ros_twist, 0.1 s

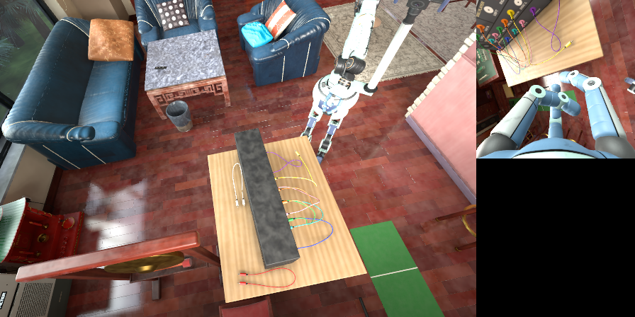R 442 36 317, 58 -14 -80, -78 19 -59, 23, tips 0 28 102, 13 8 147, -13 8 147. Base. Camera 1379 126 1254, -39 -34 -86, -52 85 -9

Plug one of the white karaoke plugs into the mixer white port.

twist: {linear: {x: 0.000, y: 0.000, z: 0.000}, angular: {x: 0.00, y: 0.00, z: 0.00}}
gripper: {position: 0.023}
thumb: {thumb_x: 0.000, thumb_y: 0.000, thumb_z: 0.000}
index: {index_x: 0.000, index_y: 0.000, index_z: 0.000}
middle: {middle_x: 0.000, middle_y: 0.000, middle_z: 0.000}
cmd_vel: {linear: {x: 0.005, y: -0.019}, angular: {z: 0.01}}
